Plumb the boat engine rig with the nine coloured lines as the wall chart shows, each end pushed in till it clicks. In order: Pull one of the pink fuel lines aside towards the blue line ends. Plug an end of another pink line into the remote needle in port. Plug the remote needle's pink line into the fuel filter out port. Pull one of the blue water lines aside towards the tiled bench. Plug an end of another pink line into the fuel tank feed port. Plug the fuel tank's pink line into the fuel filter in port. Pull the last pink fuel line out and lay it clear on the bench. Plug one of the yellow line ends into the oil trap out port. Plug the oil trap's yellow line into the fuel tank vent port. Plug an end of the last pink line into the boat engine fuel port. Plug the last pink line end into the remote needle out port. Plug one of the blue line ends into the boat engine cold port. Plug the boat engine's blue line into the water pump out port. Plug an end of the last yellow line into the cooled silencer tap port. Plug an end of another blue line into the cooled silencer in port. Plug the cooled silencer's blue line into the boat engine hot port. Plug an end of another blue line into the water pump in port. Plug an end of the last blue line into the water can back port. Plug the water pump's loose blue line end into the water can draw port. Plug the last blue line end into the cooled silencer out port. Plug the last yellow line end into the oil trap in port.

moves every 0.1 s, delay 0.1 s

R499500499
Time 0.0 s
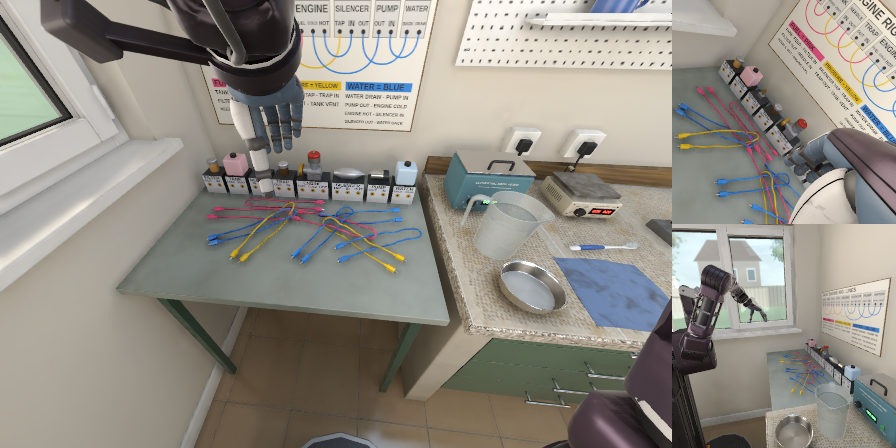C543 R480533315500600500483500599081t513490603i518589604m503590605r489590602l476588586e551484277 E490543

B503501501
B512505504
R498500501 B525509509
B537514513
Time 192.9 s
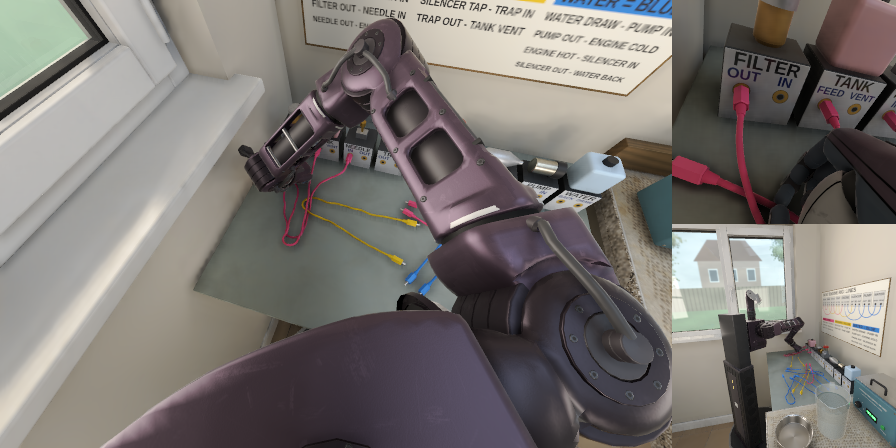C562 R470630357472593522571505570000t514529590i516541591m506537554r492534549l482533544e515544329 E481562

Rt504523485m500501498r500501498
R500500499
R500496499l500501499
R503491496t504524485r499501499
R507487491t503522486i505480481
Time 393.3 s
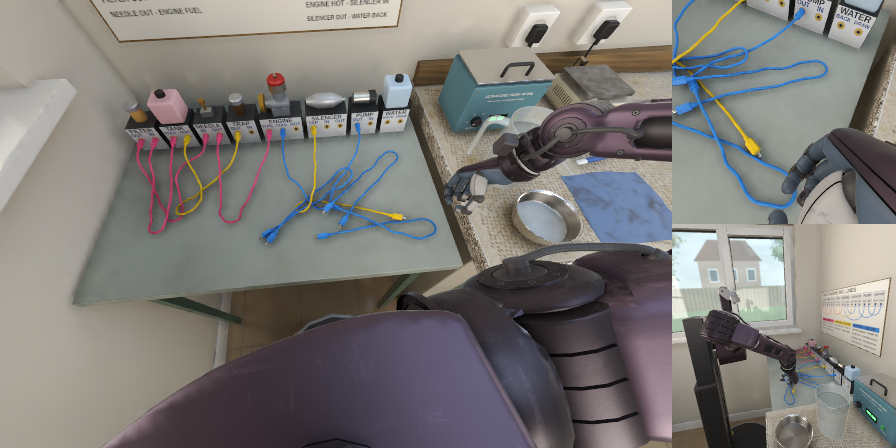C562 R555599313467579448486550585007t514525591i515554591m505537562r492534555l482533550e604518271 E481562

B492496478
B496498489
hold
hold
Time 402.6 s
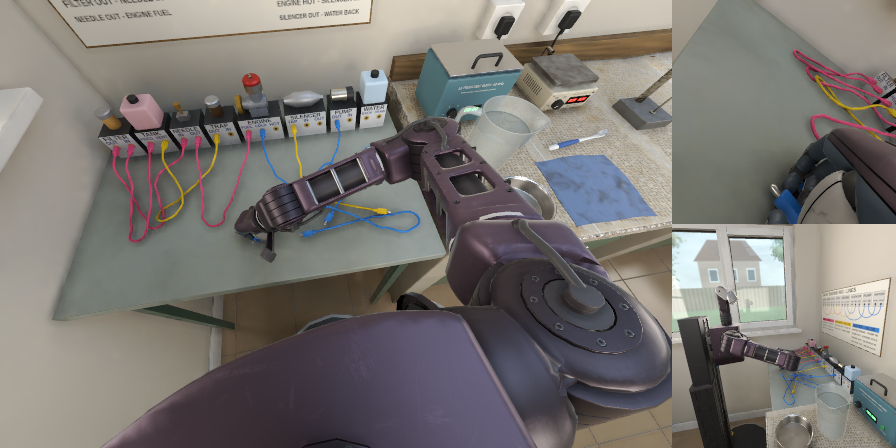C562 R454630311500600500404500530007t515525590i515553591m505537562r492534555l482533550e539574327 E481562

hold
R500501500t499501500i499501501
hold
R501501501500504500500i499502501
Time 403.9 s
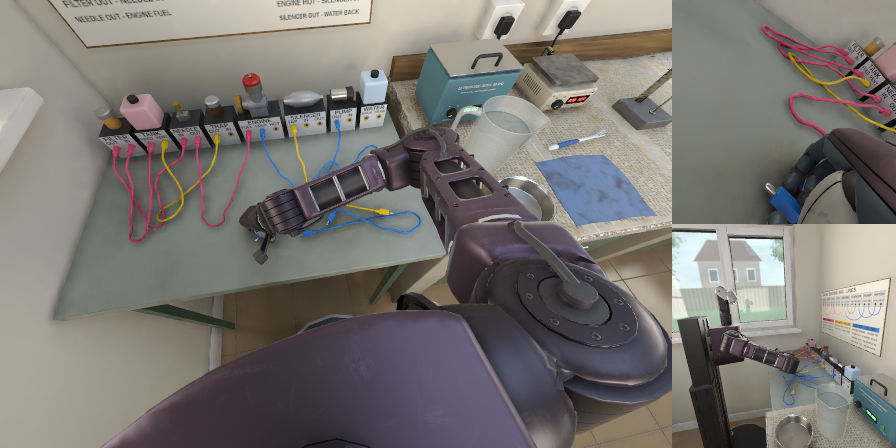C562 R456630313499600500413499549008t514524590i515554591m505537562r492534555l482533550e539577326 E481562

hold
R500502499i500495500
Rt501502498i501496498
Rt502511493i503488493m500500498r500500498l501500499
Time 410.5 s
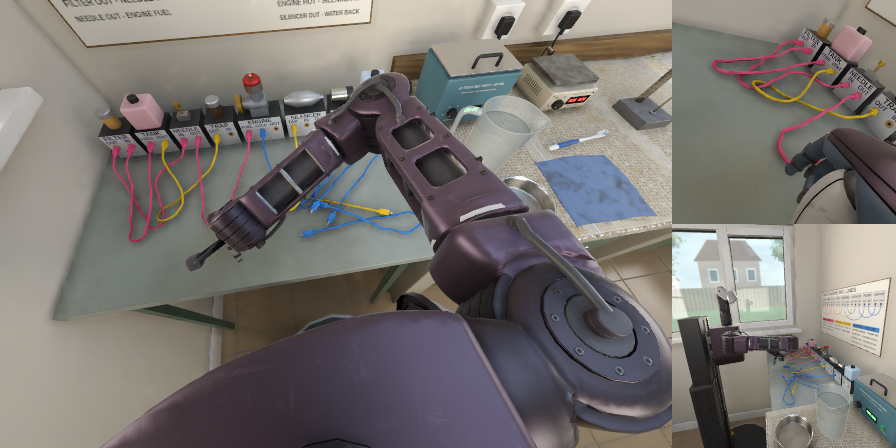C562 R442619306485598488437500578049t513496603i512578604m505536563r491534556l482533551e519558329 E481562

R525495520494494506500t501510490i501490493
R524496520494494506500t501510495i501490497
R524496520494494507500t501510498i502489499
R523496520494494507500t501512499i501489500
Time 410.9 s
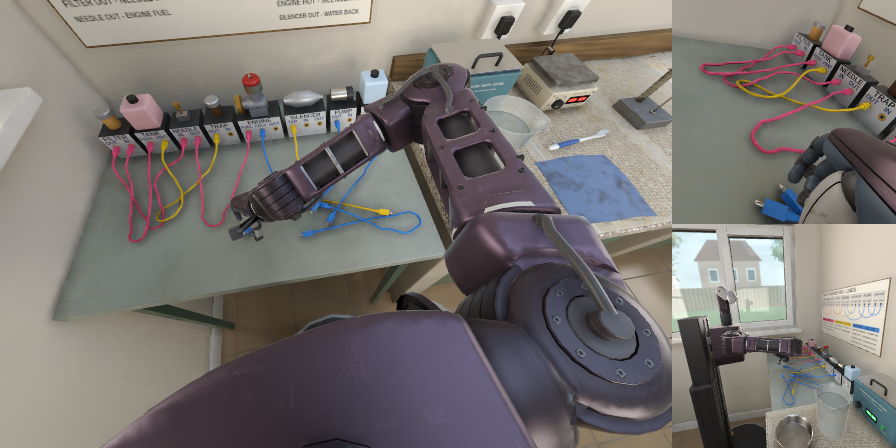C562 R452618314478595479431500572025t513512591i513564592m505536563r491533556l482533550e538556331 E481562

R521496518494494506500i501495500
R512497511i500496500
Rt500499500
Rt500500499i502491497m500500498r500500498l501500499
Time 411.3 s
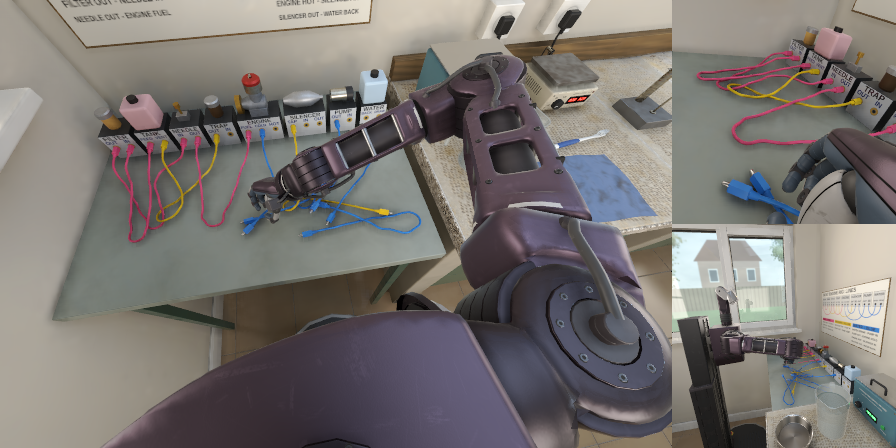C562 R459616320472591470426499567009t514524590i515555592m505536563r491533556l482533550e551553330 E481562

Rt500500501i500499500m500501500r500501500l501500500
Rt501506498i501495498m500500499r500500499l500500499
Rt500501500i499504501m500500501r500500501l500500501
hold
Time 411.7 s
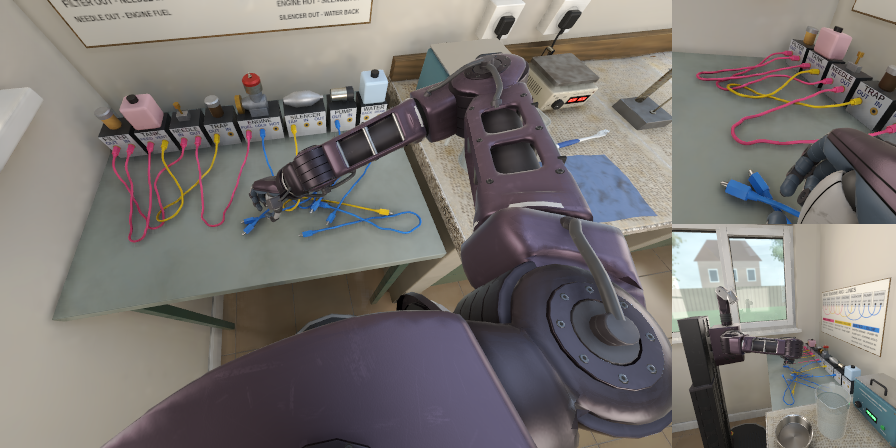C562 R459616321472591470426500567004t515526590i516550590m505537561r491534555l482533550e551553330 E481562

hold
R500501498
hold
R500500499l500500499
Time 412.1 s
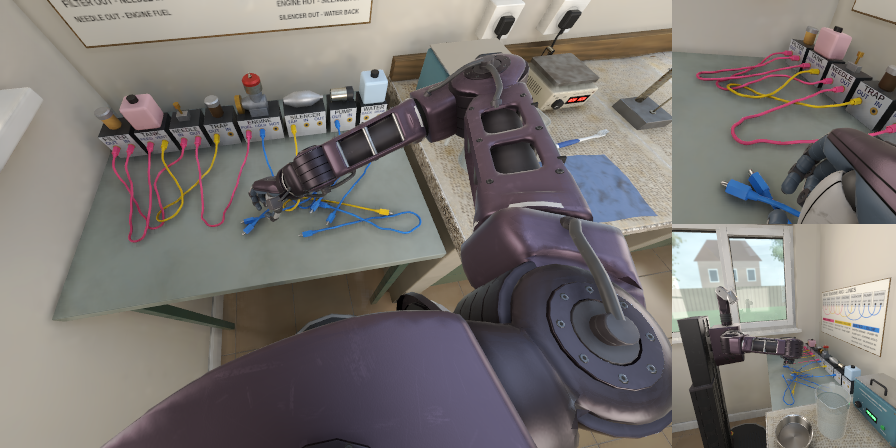C562 R459616320472591470426500567007t514525590i515554591m505536562r491534556l482533551e551553330 E481562

hold
Rt500498500i500502500
R497501499496498496500
R495502500491495491500
R493502501487493488500
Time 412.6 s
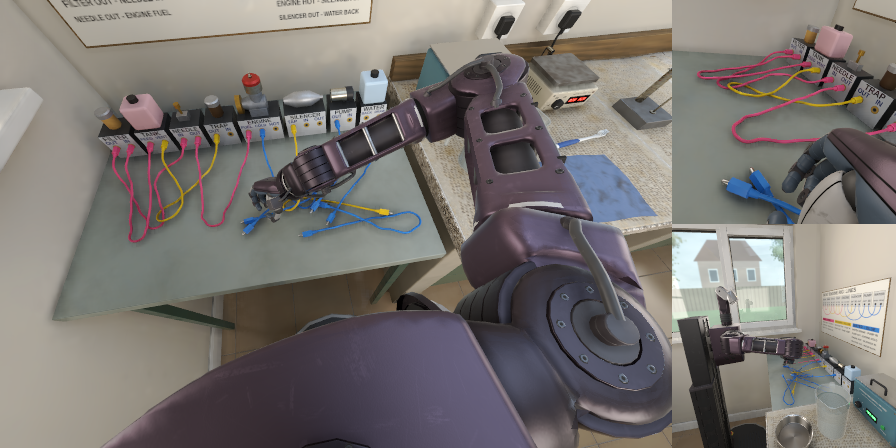C562 R459617320476591466425504566010t514523590i515555591m505536562r491534556l482533550e547548331 E481562

R493501503487493488500e456450500
R493500504488494488500e464470499
R492500504489495487500e477498500
R493501500487494487500e483518502
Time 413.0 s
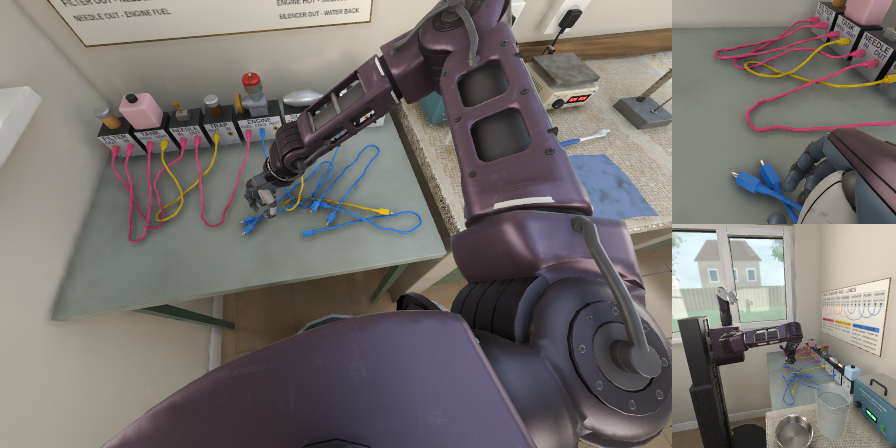C562 R457617321495586450422527556010t514523590i515556591m505536562r491534556l482533550e534537331 E481562

R491502500488490485500e478521500
R487503500489485483500
R486502498497481491500
R488500497508481505500
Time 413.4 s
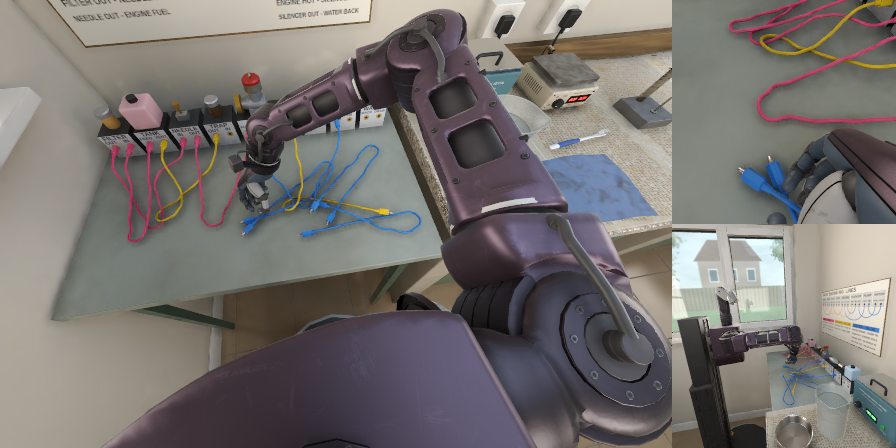C562 R454617322521576439423551538010t514523590i515556591m505536562r491534556l482533550e523545330 E481562

R493500498517482517500
R495500498519483523500
R495501498519485525500
R495501498518486525500
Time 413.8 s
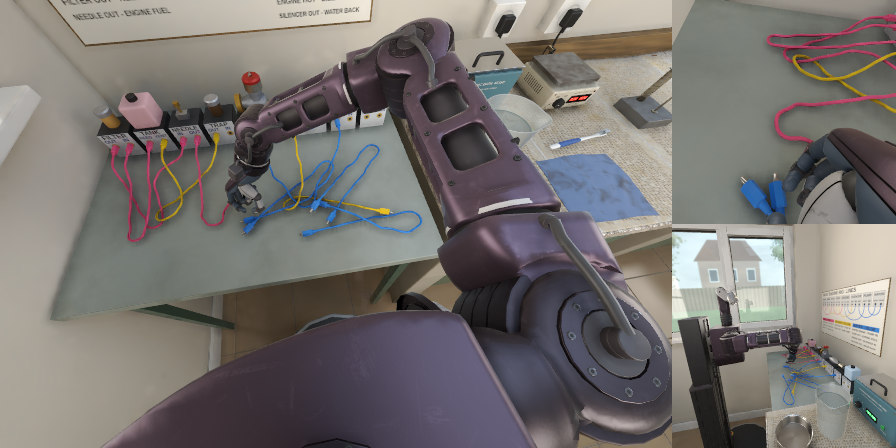C562 R451618322514591461406525525010t514523590i515556591m505536562r491534556l482533550e528544331 E481562

R496500497513490520500e514499501
Re507499501
R499500499502499503500
hold
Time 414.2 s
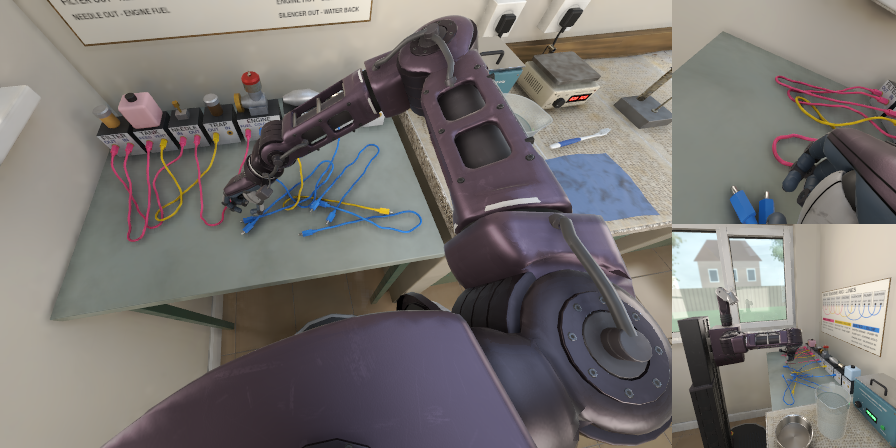C562 R449620322496597476401500516010t514523590i515556591m505536562r491534556l482533550e532546331 E481562

R499501499500500500500
R499499499
hold
hold
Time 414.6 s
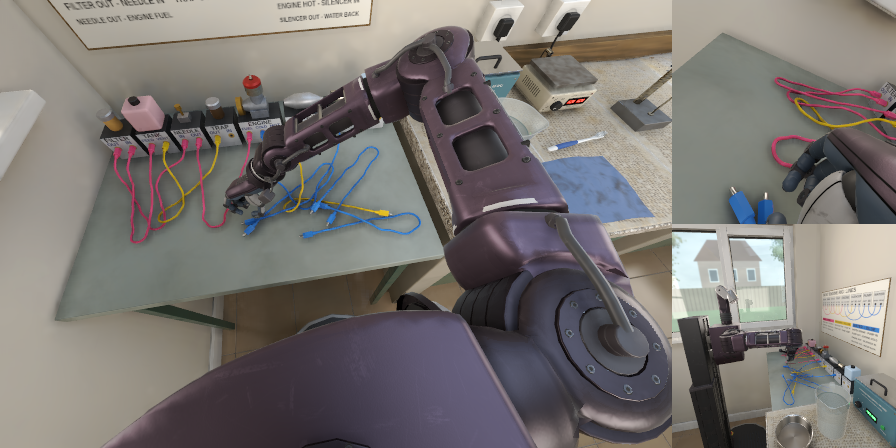C562 R449620322496597476401500516010t514523590i515556591m505536562r491534556l482533550e532547331 E481562

R499501498t500499500i500501500
R499508491502501499500
R498515485504502499500i499501500
R497518484504502499500
R498517488503502500500
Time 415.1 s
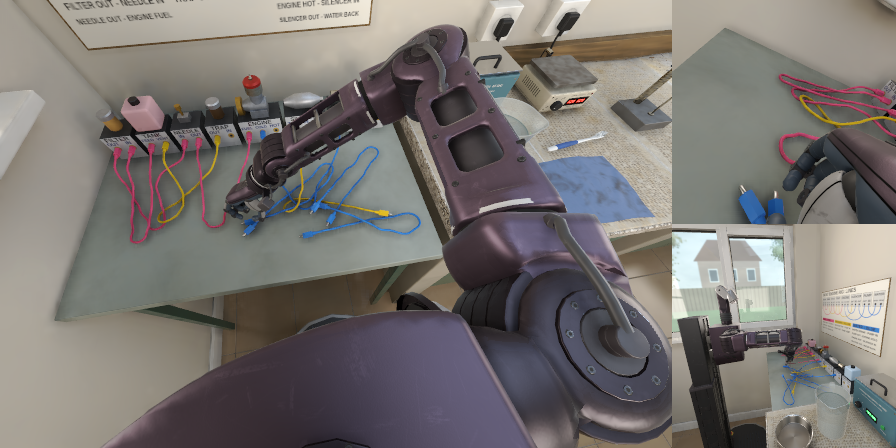C562 R449624319497598479401500517012t514522590i514557591m505536562r491534556l482533550e530548331 E481562

R499515494
R500512498
R499507499
R499503499
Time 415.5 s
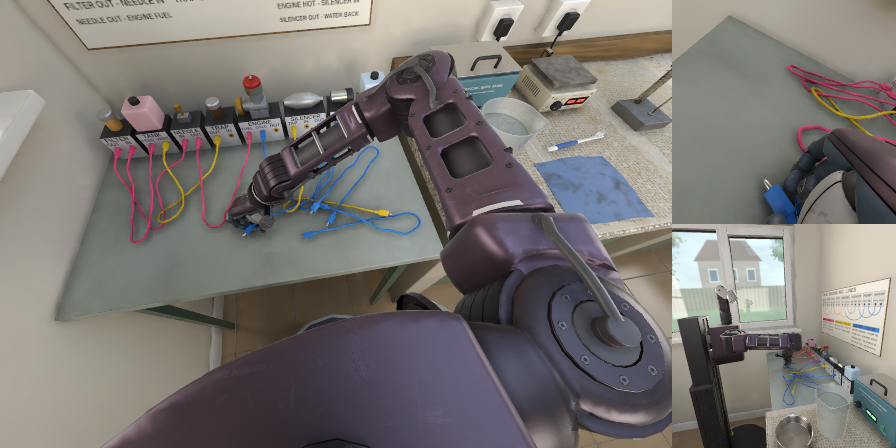C562 R448630317496598481402500519012t514522590i514557591m505536562r491534556l482533550e530554331 E481562

hold
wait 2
R500499499t500504500i500495500
R500498499
Ri500495500
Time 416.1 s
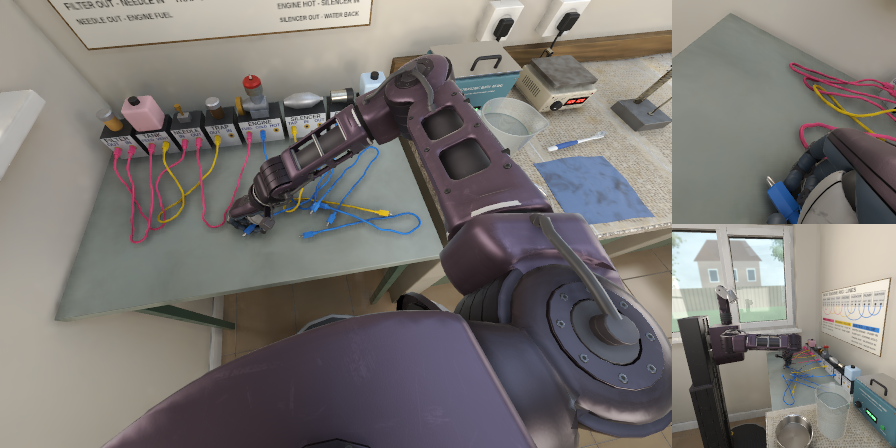C562 R448630317496598481402500518009t514524590i514555592m505536562r491534556l482533550e530554331 E481562

Rt500498500i500499500
Rt501506497i502492496m500500499r500500499
Rt502515493i503485491m500500497r500500497l501500498
Rt502521489i504481487
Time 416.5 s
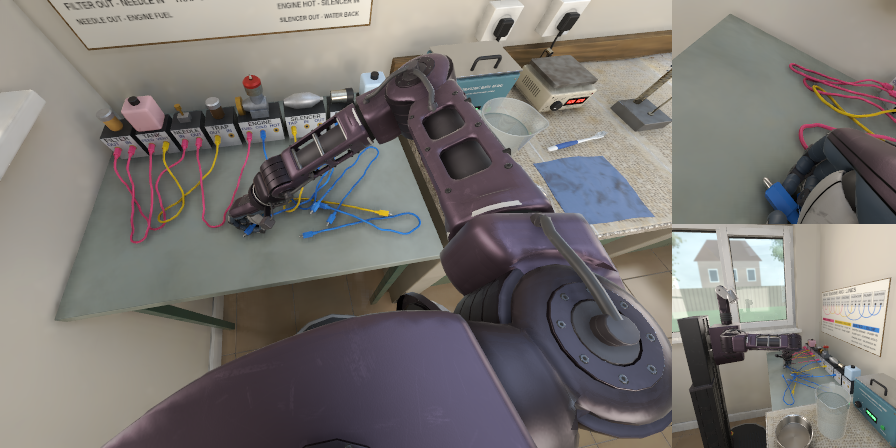C562 R448630317496598481402500518004t515526589i516550590m505536562r491534555l482533550e530554331 E481562

Ri502484489m500500497r500500497l501501498
Rt503519490i503482489m500500497l501500498
Rr500500498l500500498
Rm500500497r500500498l500500498
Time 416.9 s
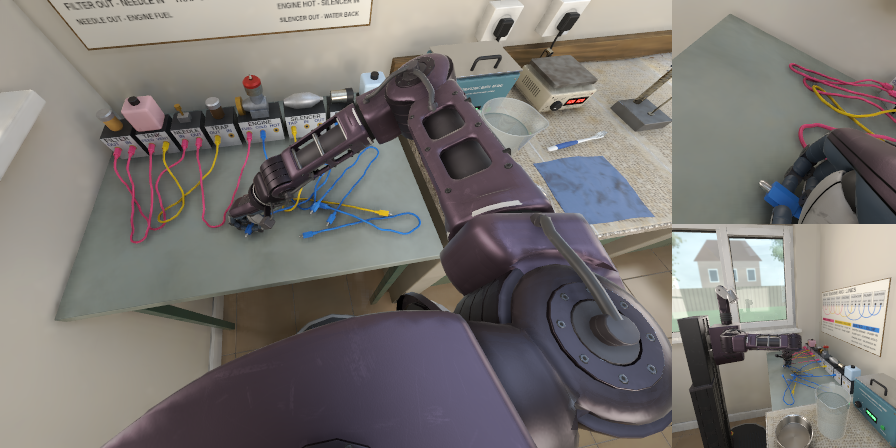C562 R448630317496598481402500518001t514529589i516549590m505536557r492534552l483533547e530554331 E481562

R499498499t504519488i504482487r500500498l500500498
R499492499
R499484499m500500498r500501498l500501498
R500473499
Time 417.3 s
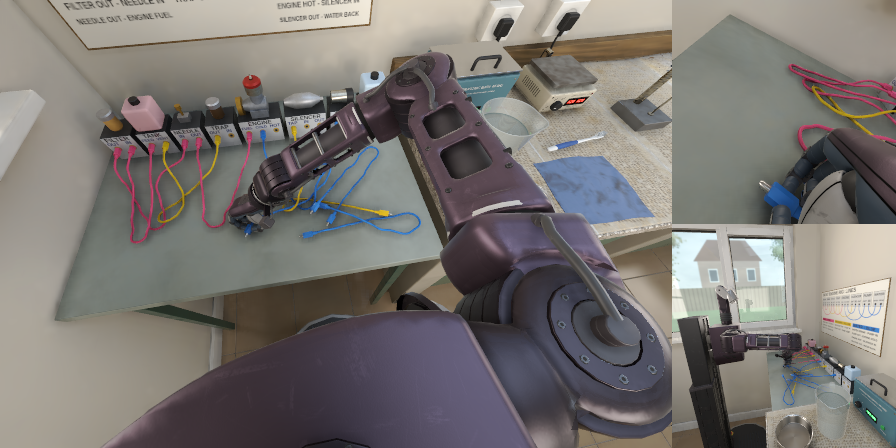C562 R448628317496598481402500518000t514530589i516549591m505536555r492533550l482533545e530552331 E481562

R500467498
R499475498m500501499r500501499l500501499e501476500
R499489499e497487499
Re499497500
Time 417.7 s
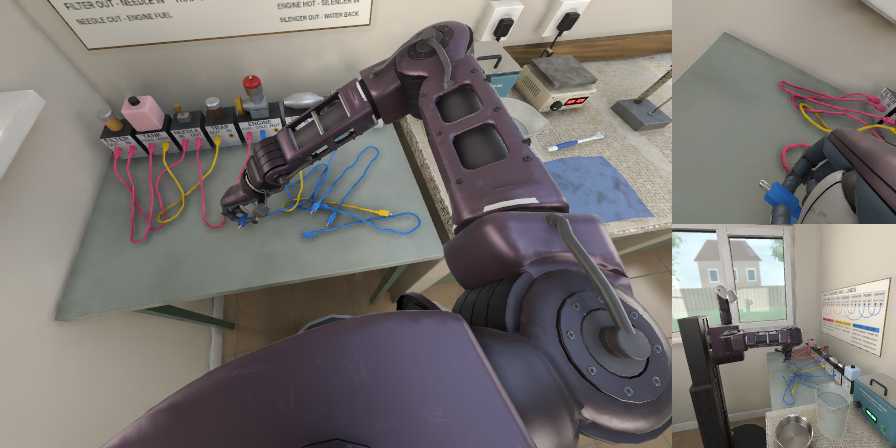C562 R448618317496598481402500519001t514530589i516549591m505537553r492535548l482534543e531543331 E481562

hold
Rr500501499
hold
hold
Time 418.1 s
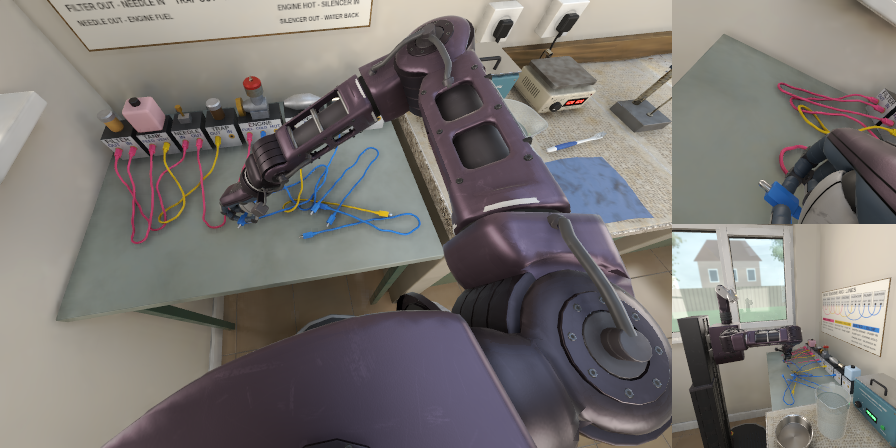C562 R448619317496598481402500518001t514530589i516549591m505537553r492536547l482535543e531544331 E481562

hold
R499499499
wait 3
R495498507499513497500
R491496516498526494500
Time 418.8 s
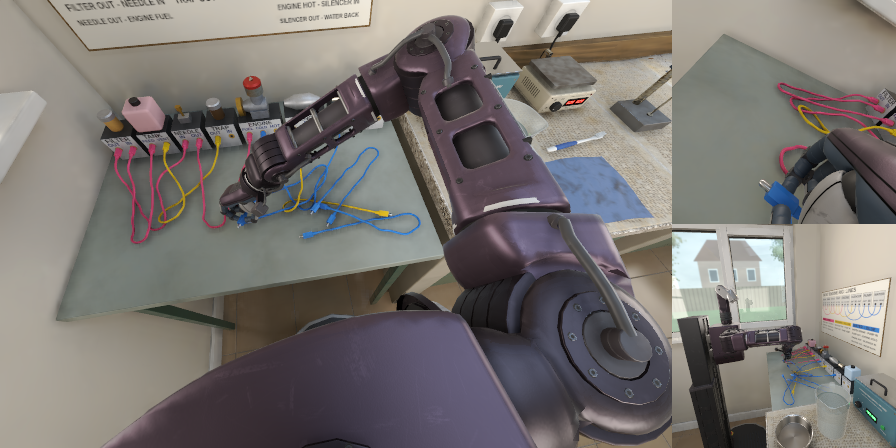C562 R448618318497598481403501524001t514530589i516549591m505537553r492536547l482535543e531545331 E481562

R488495521497533493500
R488496521496534493500
R489496521495534494500
R489496521495534494500
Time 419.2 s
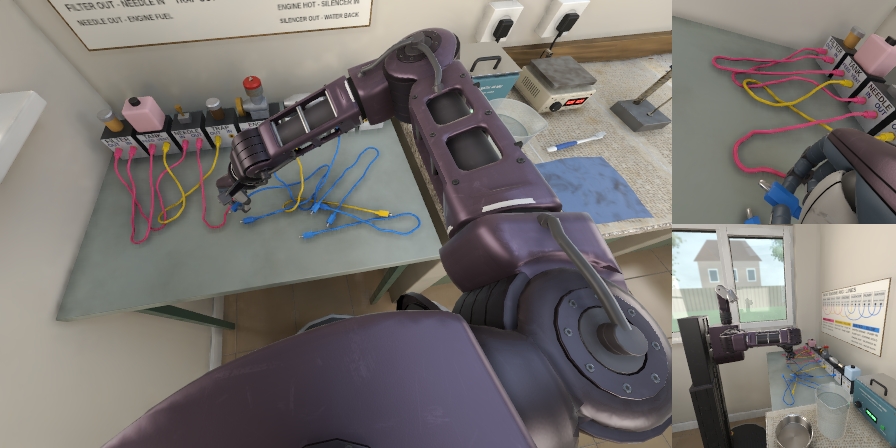C562 R444617325497597477420511560001t514530589i516549591m505537553r492536547l482535543e527547331 E481562

R489495521495533495500
R490495521494533496500
R493496521493534497500
R496496522493534497500
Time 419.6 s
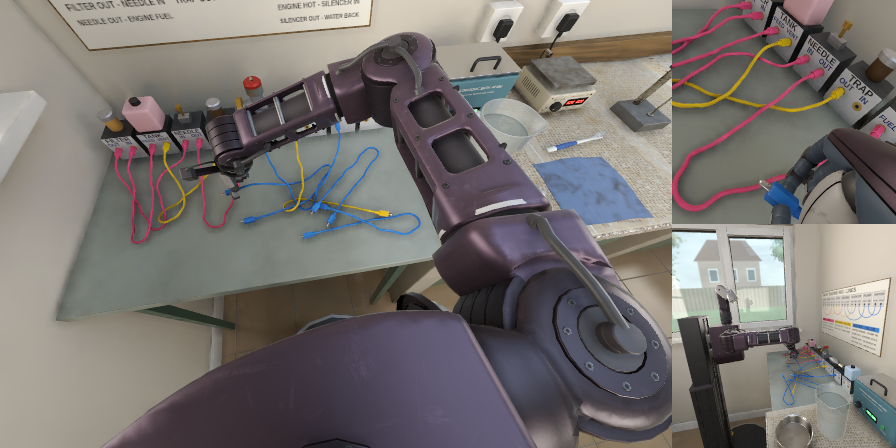C562 R440615334491595472456522587001t514530589i516549591m505537553r492536547l482535543e520547330 E481562

R501496523493534498500
R506496524494533499500
R510497525494533500500
R512497525494533500500e498497500
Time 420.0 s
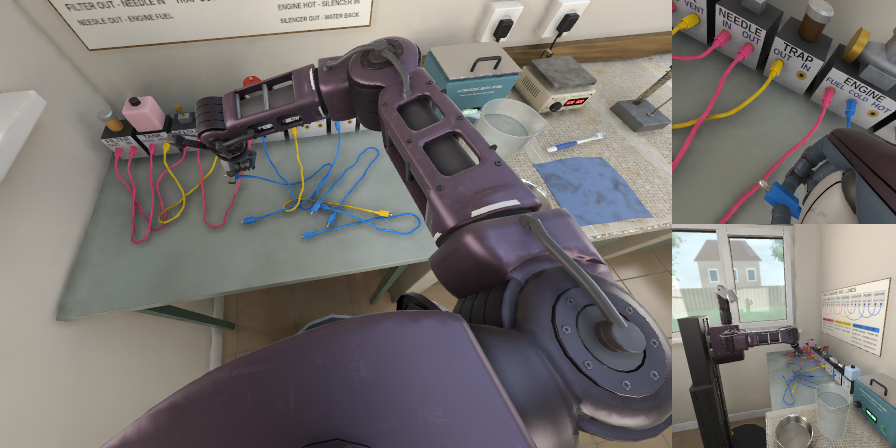C562 R441613345477592469506533594001t514530589i516549591m505537553r492536547l482535543e515548329 E481562

R512497525493534501500e499497500
R512497525494534502500e499499500
R512497524494533503500e499498500
R513497524495533504500
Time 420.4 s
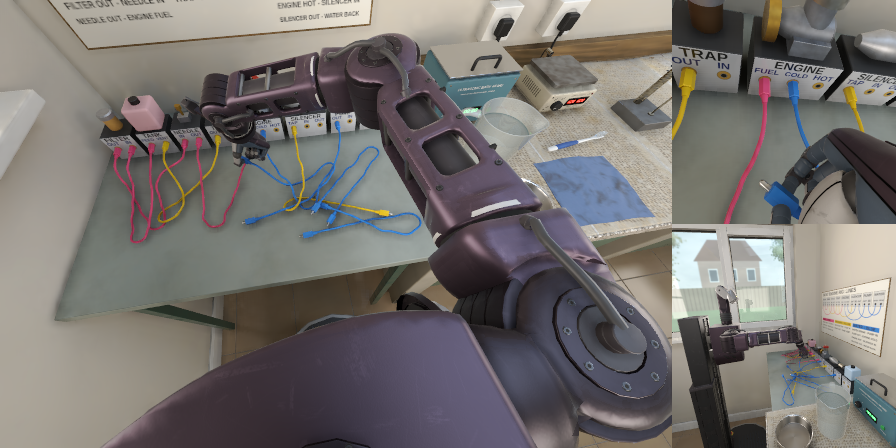C562 R445612356461589475546542578001t514530589i516549591m505537553r492536547l482535543e515547328 E481562

R517498525496534504500e503497501
R523500524496533504500
R529501522498530503500
R533503520499527502500t505518488i504482487
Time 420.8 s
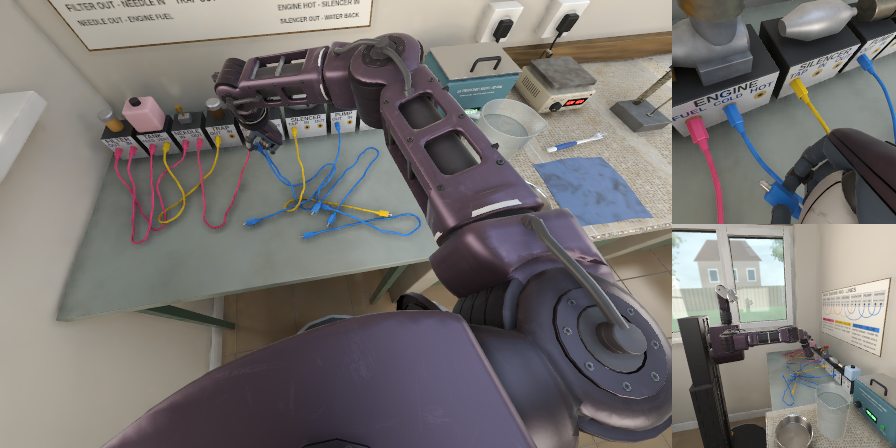C562 R454612366449585491573549548001t514530589i516549591m505537553r492536547l482535543e518547329 E481562

R534504517500523501500
R534505515500521500500
R534505514500519499500
R532505513500517499500
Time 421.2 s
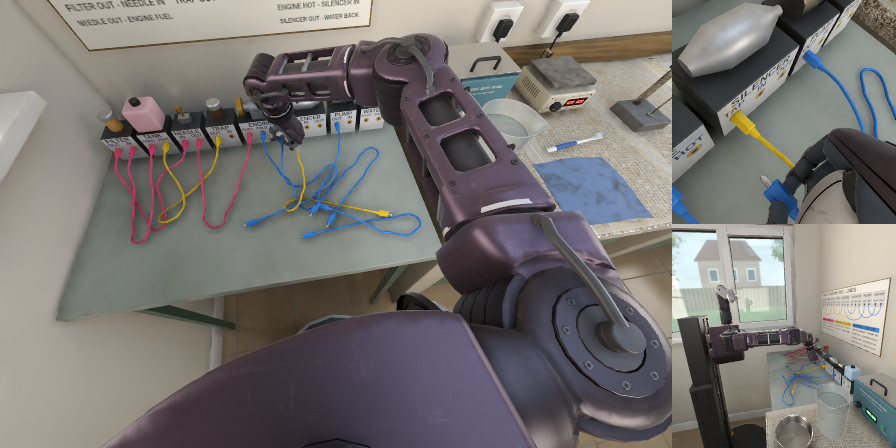C562 R467614374448585507584550524001t517530589i515549591m505537553r492536547l482535543e526548331 E481562

R521503508500511500500
hold
hold
hold
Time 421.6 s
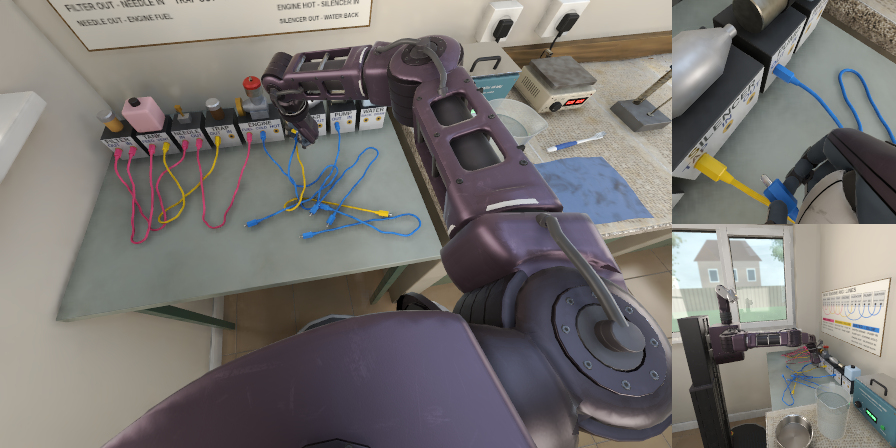C562 R473615376448585512585550515001t517530589i515549591m505537553r492536547l482535543e529548331 E481562

R499499499
R501500500501499502500
R505507506506497510500t501518489e520494502
R510515511512495520500e537499501
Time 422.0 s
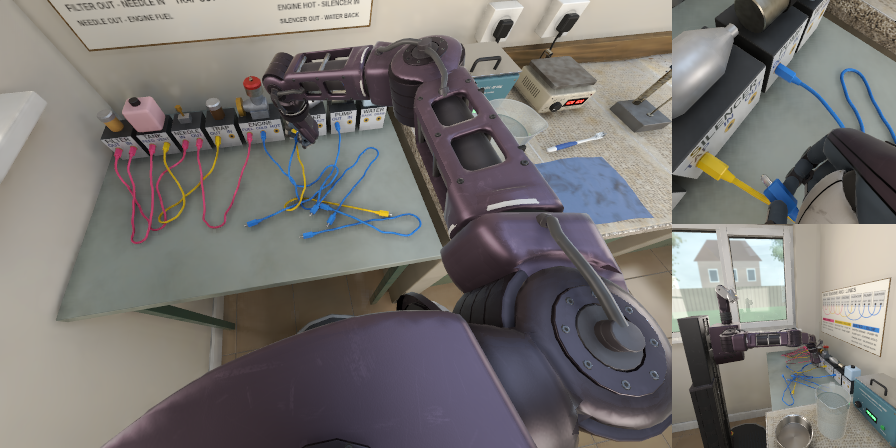C562 R473616377444582513583553518001t517530589i515549591m505537553r492536547l482535543e532548331 E481562

R514519514513494527500e549514499
R514519514511495528500e548523495
R509512510507497520500
hold
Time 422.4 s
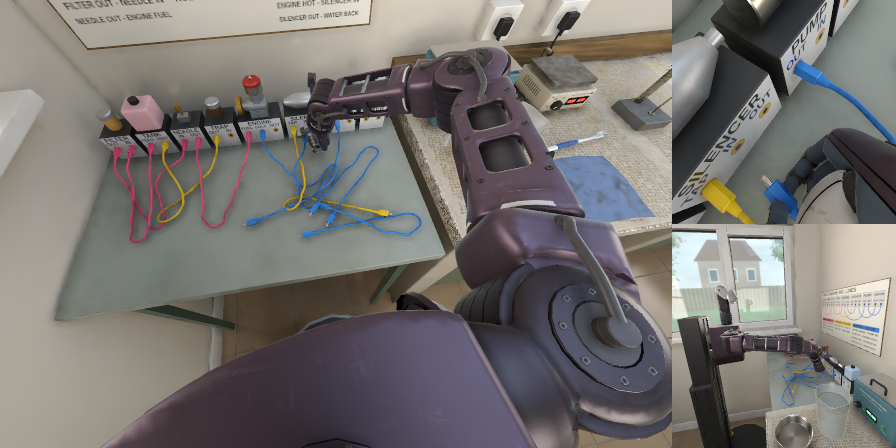C562 R477622383421558519561573531001t517530589i515549591m505537553r492536547l482535543e545552331 E481562

R499500499501499502500
hold
hold
R500500504502500492500
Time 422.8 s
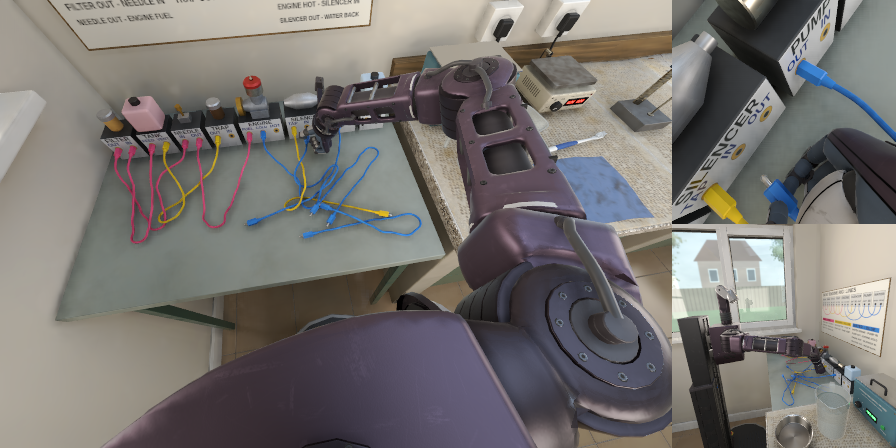C562 R477622383419555519558575533001t517530589i515549591m505537553r492536547l482535543e548554330 E481562

R498500508503501483500
R497500510503501478500
R497501510502501478500
R498501510502501486500
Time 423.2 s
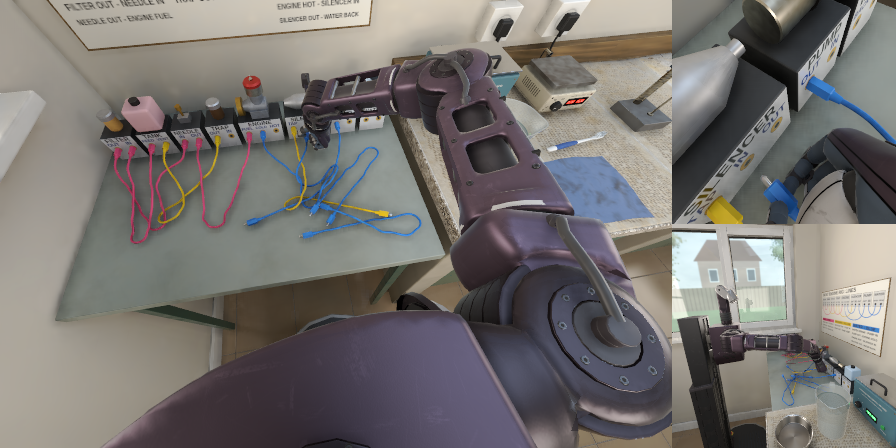C562 R477624387435573522575556534001t517530589i515549591m505537553r492536547l482535543e537552331 E481562

R498500510501501494500t500517489i504481486
R500498508
R502495506500501500500
R501495503500501500500
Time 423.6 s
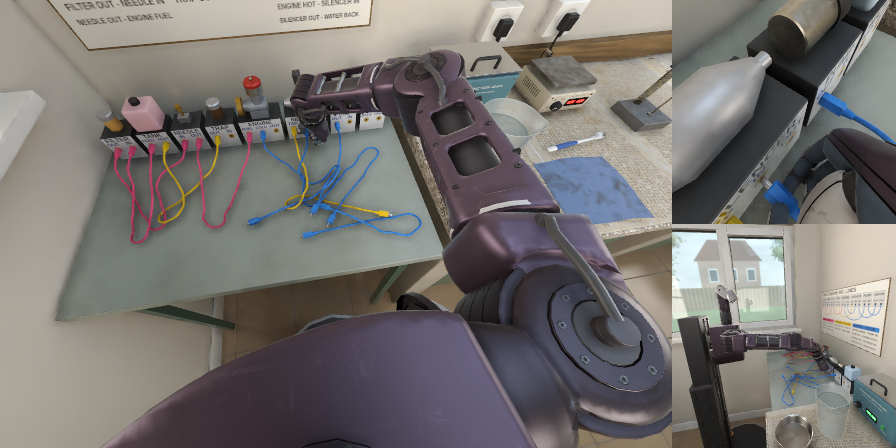C562 R477623391439576523578552534001t515529589i516549591m505537553r492536547l482535543e532553331 E481562

hold
R499497501
hold
hold
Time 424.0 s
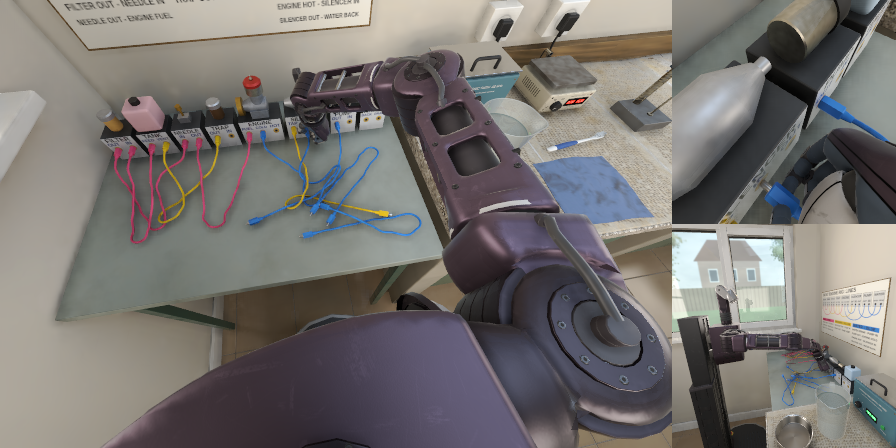C562 R478623391440576523579552533001t514530589i516549591m505537553r492536547l482535543e532553331 E481562

R499497503500501500500
R498496505499502500500
R497495506499502500500
R497495508500502500500
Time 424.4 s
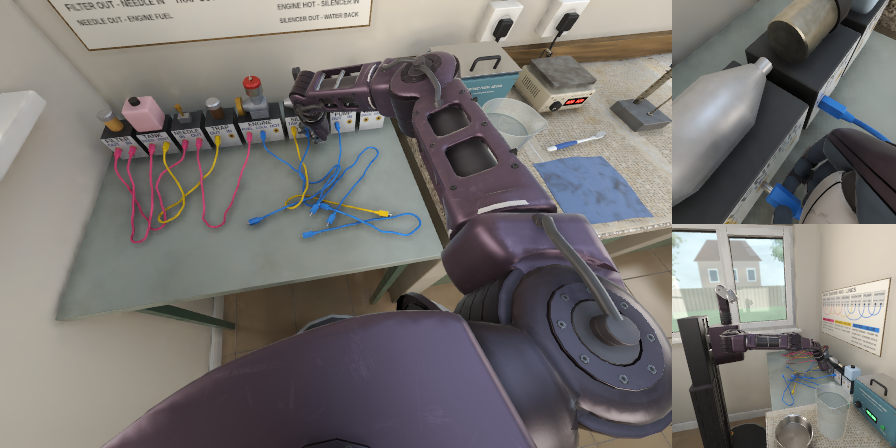C562 R477623392441577523580552530001t512530589i516549591m505537553r492536547l482535543e530553331 E481562

R497495510
R497495511
hold
hold
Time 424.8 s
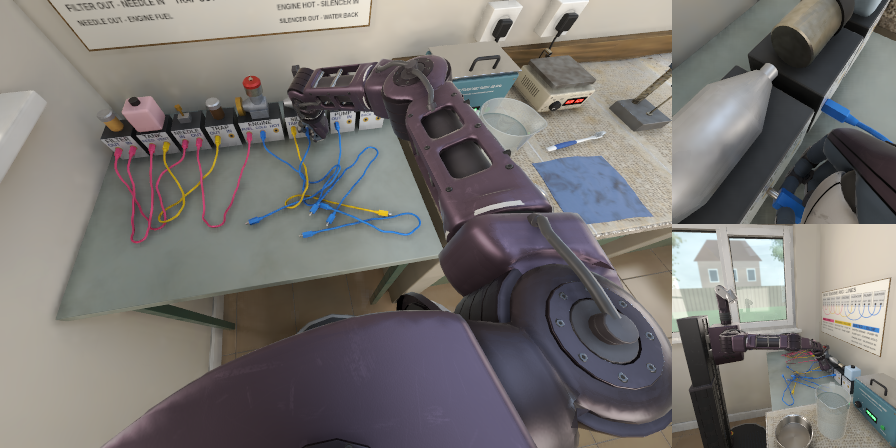C562 R477623394441577524580552529001t510530589i516549591m505537553r492536547l482535543e528554331 E481562

hold
R499497502500500500500t505514492i503485490
R500499499t502505498i501494498
R500499499t500499500i500501500
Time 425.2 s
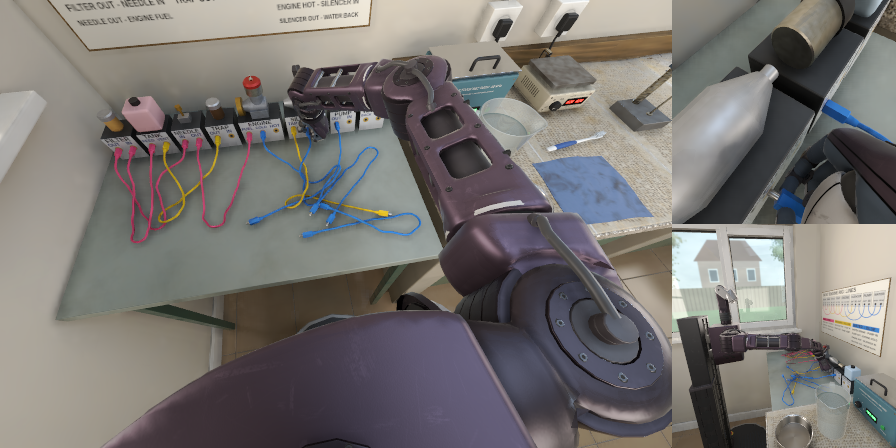C562 R478623393441577524580552529001t510530589i515549591m505537553r492536547l482535543e529554331 E481562

R500499499t500497500i500503500
R500498494t500495500i500504499
R502499488499499500500
R502499484
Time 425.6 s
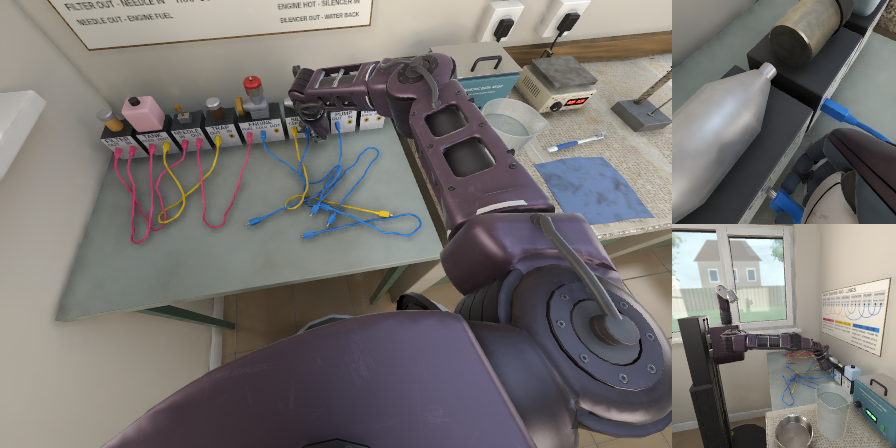C562 R478623392441577524580552529007t510525589i515553591m505537553r492536547l482535543e530553331 E481562

R502499485
R501499490499500499500
Rt501500500m500499503r500499502l500499502
Rt502500501i499501500m500500505r500498505l500499504
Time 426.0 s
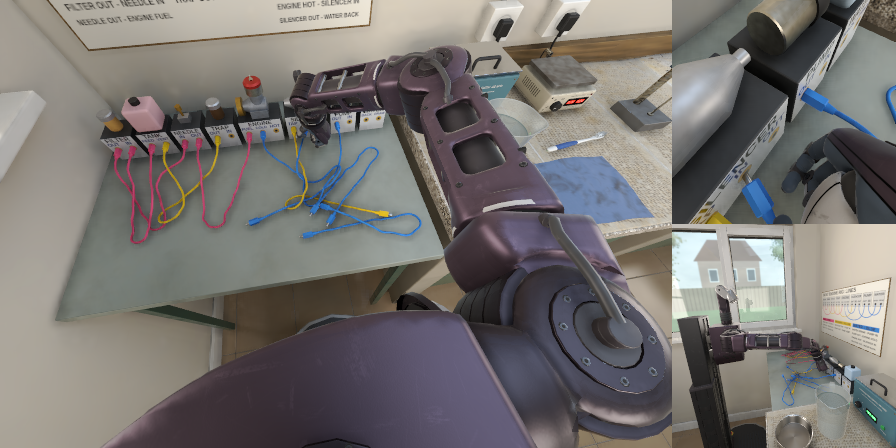C562 R479623387442578522580552529009t510524589i515554591m505537554r492536547l482534543e533551331 E481562

R499499498t503500501m500500505r500500504l500499503
Rt503500501m500500505r500500502l501498503
Ri500500501m500500504r500500502l501499504
R502496500t501502500i500498500m500500503r500499504
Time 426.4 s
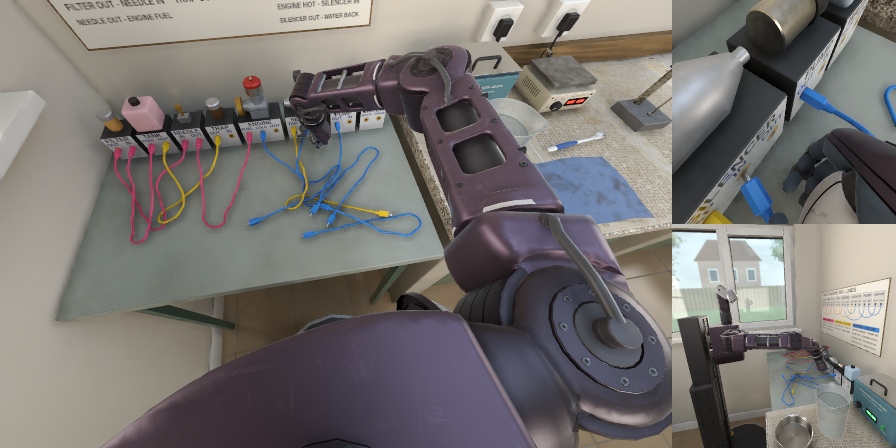C562 R479623387442578522580552529010t514524590i514555591m505537560r492535552l482532548e534551331 E481562

R507489501t502510496i502491496m501500500r500499502l500501501
R507486501499507501500t501505498i501495498m500500501r500500502l500500501
R501489502497518502500t502511496i502490496m500500499r500500499l500501499
R495495502496526503500t500495503i499504503m500500501r500500501l500500501
